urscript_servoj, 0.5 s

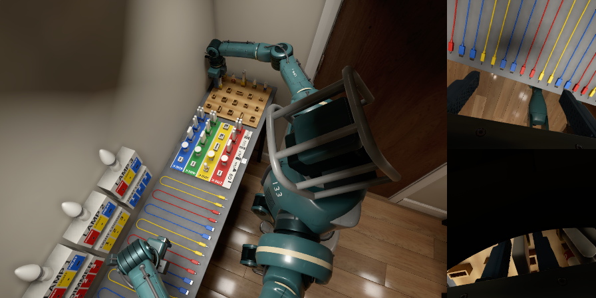R joints 82 66 -95 59 93 -79 0, 481 -557 57, -1 0 -100, -11 -99 0, 30. L joints -26 126 29 114 118 -76 37, 394 314 234, 0 0 -100, 0 -100 0, 110. Torso joints 420. Base. Camera 169 322 1045, 16 -46 -87, -96 -27 -4
servoj([1.4381, 1.1498, -1.6521, 1.0378, 1.6307, -1.3801, -0.0022]) # right
rq_move(186) # right
servoj([-0.4586, 2.1915, 0.5002, 1.9838, 2.0675, -1.3233, 0.6439]) # left
rq_move(0) # left
set_torso([0.420])
set_base([0.000, 0.000, 0.0000])

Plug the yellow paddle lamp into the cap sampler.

servoj([1.4152, 1.1445, -1.6510, 1.0307, 1.6340, -1.3559, -0.0047]) # right
rq_move(255) # right
set_base([0.000, 0.000, 0.0002])
